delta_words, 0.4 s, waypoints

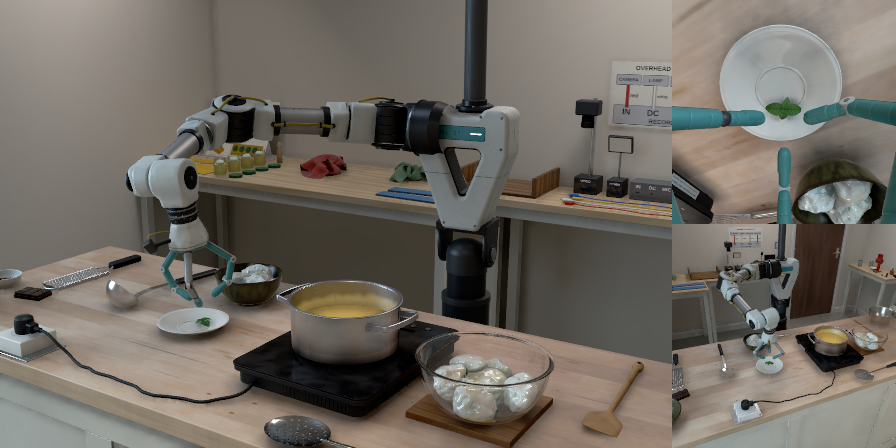R -282 609 1658, 14 99 8, -2 -8 100, 46, tips 0 -29 168, 26 15 168, -25 15 168. Base. Camera 646, 0 25 97, 100 1 0

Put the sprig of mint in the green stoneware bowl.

R right 4 away 2 tipaway 1 ccw 1 tipright 1 close 1t500500500i500500500m500500500 B500500500
